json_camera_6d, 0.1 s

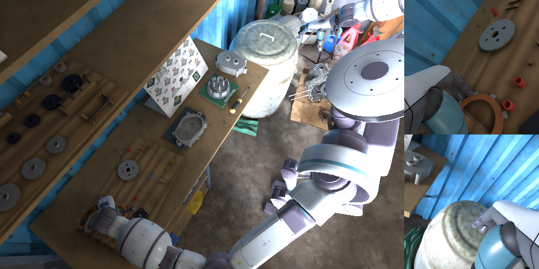R 619 -533 1370, 6 43 90, -68 -64 35, 119, tips 21 -14 152, 30 130 154, 6 130 155. L -412 372 1117, -4 63 78, 60 64 -48, 107, tips 20 7 153, 34 -118 154, 9 -124 154. Base. Camera 1185, -5 -43 -90
{"right": {"position": [0.619, -0.533, 1.370], "rotation": [-0.729, 0.633, -0.258, -0.682, -0.642, 0.352], "gripper": 0.119, "thumb": [0.021, -0.014, 0.152], "index": [0.030, 0.130, 0.154], "middle": [0.006, 0.130, 0.155]}, "left": {"position": [-0.412, 0.372, 1.117], "rotation": [0.802, -0.443, 0.401, 0.596, 0.642, -0.482], "gripper": 0.107, "thumb": [0.020, 0.007, 0.153], "index": [0.034, -0.118, 0.154], "middle": [0.009, -0.124, 0.154]}, "base": [0.000, 0.000, 0.000]}

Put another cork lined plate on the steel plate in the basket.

{"right": {"position": [0.619, -0.533, 1.369], "rotation": [-0.729, 0.634, -0.258, -0.682, -0.642, 0.352], "gripper": 0.119, "thumb": [0.021, -0.014, 0.152], "index": [0.030, 0.130, 0.154], "middle": [0.006, 0.130, 0.155]}, "left": {"position": [-0.412, 0.374, 1.120], "rotation": [0.802, -0.443, 0.400, 0.596, 0.644, -0.481], "gripper": 0.091, "thumb": [0.021, -0.007, 0.155], "index": [0.034, -0.113, 0.155], "middle": [0.009, -0.119, 0.154]}, "base": [0.000, 0.000, 0.000]}
